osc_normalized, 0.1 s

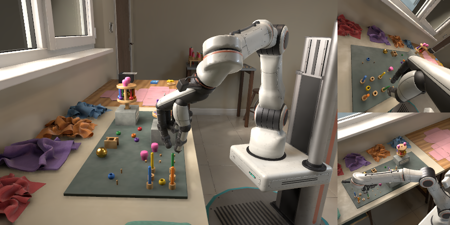R 570 278 101, -1 0 -100, 49 -87 0, 4, tips 21 48 176, 22 85 178, 9 62 105, -14 57 94, -31 55 85. Base. Camera 745 937 410, -23 -93 -30, -97 23 1

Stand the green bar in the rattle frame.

[0.002, -0.001, -0.052, 0.000, 0.000, 0.000, 0.94, 0.000, 0.000, 0.000, 0.000, 0.000, 0.000, 0.000, 0.000, 0.000, 0.000, 0.000, 0.000, 0.000, 0.000, 0.000, 0.000, 0.000, 0.000]
